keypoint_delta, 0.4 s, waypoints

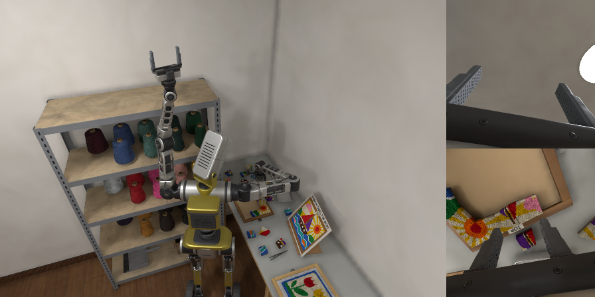R 224 1355 1415, 0 100 0, -5 0 100, 55. L -264 318 1199, 4 -100 -9, -85 1 -52, 110. Base. Camera 1473, -2 58 82, 100 3 0

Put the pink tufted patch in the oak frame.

R491503508497500492504500508 L499500500
